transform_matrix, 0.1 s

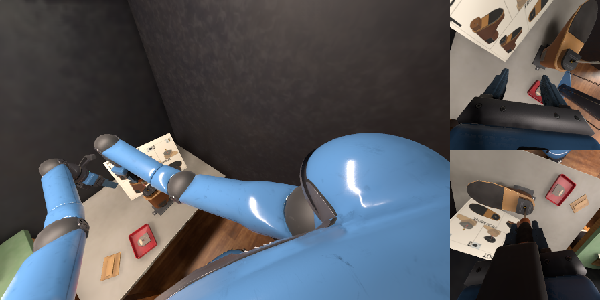R 617 128 372, 1 0 -100, -74 67 -1, 30. L 708 274 301, 6 -34 -94, -79 -59 16, 66. Base. Camera 96 -40 986, 56 -33 -76, -51 -86 0
right matrix: -0.668 -0.744 0.006 0.617 -0.744 0.668 -0.004 0.128 -0.001 -0.007 -1.000 0.372; gripper: 0.030
left matrix: 0.609 -0.791 0.058 0.708 -0.734 -0.590 -0.336 0.274 0.300 0.162 -0.940 0.301; gripper: 0.066
base: 0.000 0.000 0.000

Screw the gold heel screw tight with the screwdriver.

right matrix: -0.491 -0.871 -0.002 0.617 -0.871 0.491 0.001 0.128 0.000 0.002 -1.000 0.378; gripper: 0.000
left matrix: 0.609 -0.791 0.057 0.708 -0.734 -0.590 -0.336 0.274 0.299 0.163 -0.940 0.301
